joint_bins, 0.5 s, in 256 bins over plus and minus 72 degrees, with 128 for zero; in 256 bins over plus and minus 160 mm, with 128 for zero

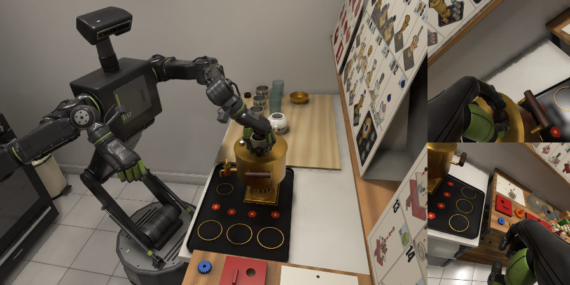R joints 100 81 -77 133 -102 83 -128, 392 -302 256, 0 0 -100, 100 0 0, 8, tips 17 31 106, 18 64 108, 7 43 74, -10 41 66, -22 39 60. L joints 99 -6 -86 44 59 -89 74, 649 -17 250, -1 -1 -100, -90 -43 1, 21, tips 15 -29 124, 23 -64 125, 6 -67 125, -10 -40 66, -21 -39 59. Torso joints 376. Base. Camera 1024 -708 827, -51 65 -56, 83 55 -12

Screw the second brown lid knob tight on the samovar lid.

128 128 128 128 128 128 128 20 128 128 128 128 128 128 128 128 128 128 128 128 128 128 128 125 142 134 148 130 140 104 13 129 125 127 128 129 127 128 129 127 128 128 125 129 128 125 128 128 128 128
